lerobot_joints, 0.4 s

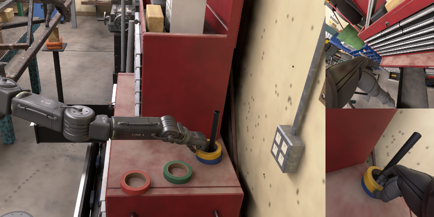R joints 74 77 -81 43 109 -29 -10, 532 -734 201, 31 -3 -95, 81 -52 28, 14, tips 13 26 104, 19 52 105, 5 53 104, -8 36 47, -18 35 43. L joints 164 2 -116 81 132 -77 65, 405 -73 567, 0 0 -100, -100 0 0, 81, tips 13 10 103, 18 -89 104, 3 -90 105, -11 -90 102, -24 -88 86. Torso joints 732. Camera -353 -1263 955, 68 54 -50, 65 -76 5
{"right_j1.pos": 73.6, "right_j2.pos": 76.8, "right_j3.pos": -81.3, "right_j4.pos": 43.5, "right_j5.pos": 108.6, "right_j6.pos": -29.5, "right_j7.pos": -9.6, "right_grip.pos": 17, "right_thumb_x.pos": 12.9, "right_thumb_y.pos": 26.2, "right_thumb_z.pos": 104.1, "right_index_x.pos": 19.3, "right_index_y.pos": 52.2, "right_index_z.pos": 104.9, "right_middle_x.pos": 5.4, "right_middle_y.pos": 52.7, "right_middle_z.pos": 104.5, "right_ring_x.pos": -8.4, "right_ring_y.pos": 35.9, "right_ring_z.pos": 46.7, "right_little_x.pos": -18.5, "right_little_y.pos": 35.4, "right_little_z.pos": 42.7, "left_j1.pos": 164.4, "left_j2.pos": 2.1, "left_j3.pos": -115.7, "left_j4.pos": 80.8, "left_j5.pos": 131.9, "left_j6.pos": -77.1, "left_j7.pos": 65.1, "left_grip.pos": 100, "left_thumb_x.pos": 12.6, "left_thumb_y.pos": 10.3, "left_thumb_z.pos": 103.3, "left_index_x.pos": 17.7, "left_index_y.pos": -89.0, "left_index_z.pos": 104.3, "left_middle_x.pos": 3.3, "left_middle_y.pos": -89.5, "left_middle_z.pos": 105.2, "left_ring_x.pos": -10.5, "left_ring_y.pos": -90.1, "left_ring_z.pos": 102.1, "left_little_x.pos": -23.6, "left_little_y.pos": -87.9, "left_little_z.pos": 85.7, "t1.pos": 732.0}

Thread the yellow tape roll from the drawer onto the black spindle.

{"right_j1.pos": 73.4, "right_j2.pos": 77.0, "right_j3.pos": -81.4, "right_j4.pos": 43.9, "right_j5.pos": 108.5, "right_j6.pos": -29.2, "right_j7.pos": -9.2, "right_grip.pos": 24, "right_thumb_x.pos": 13.0, "right_thumb_y.pos": 23.4, "right_thumb_z.pos": 104.2, "right_index_x.pos": 19.4, "right_index_y.pos": 55.3, "right_index_z.pos": 105.1, "right_middle_x.pos": 5.6, "right_middle_y.pos": 55.7, "right_middle_z.pos": 104.7, "right_ring_x.pos": -8.7, "right_ring_y.pos": 35.6, "right_ring_z.pos": 46.8, "right_little_x.pos": -18.2, "right_little_y.pos": 35.5, "right_little_z.pos": 42.8, "left_j1.pos": 164.4, "left_j2.pos": 2.0, "left_j3.pos": -115.7, "left_j4.pos": 80.7, "left_j5.pos": 131.9, "left_j6.pos": -77.1, "left_j7.pos": 65.1, "left_grip.pos": 100, "left_thumb_x.pos": 12.6, "left_thumb_y.pos": 10.3, "left_thumb_z.pos": 103.3, "left_index_x.pos": 17.7, "left_index_y.pos": -89.0, "left_index_z.pos": 104.3, "left_middle_x.pos": 3.3, "left_middle_y.pos": -89.5, "left_middle_z.pos": 105.2, "left_ring_x.pos": -10.5, "left_ring_y.pos": -90.1, "left_ring_z.pos": 102.1, "left_little_x.pos": -23.6, "left_little_y.pos": -87.9, "left_little_z.pos": 85.7, "t1.pos": 732.0}
